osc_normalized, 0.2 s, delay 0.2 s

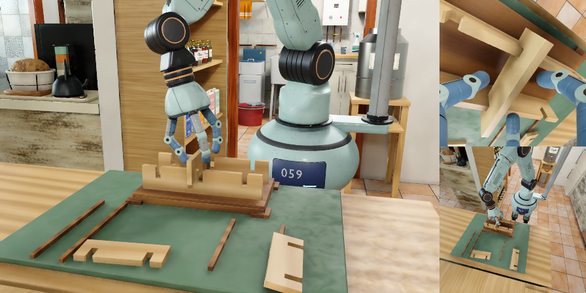R 400 -188 102, 0 28 -96, 2 96 28, 62, tips 0 -39 147, 34 20 147, -34 20 147. Base. Camera 1211 52 358, -93 -23 -27, -24 97 0

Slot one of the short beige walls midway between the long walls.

[0.001, -0.001, 0.003, -0.119, -0.003, -0.001, 0.63, 0.000, 0.047, 0.000, -0.035, -0.021, 0.000, 0.035, -0.021, 0.000, 0.000, 0.000, 0.000]
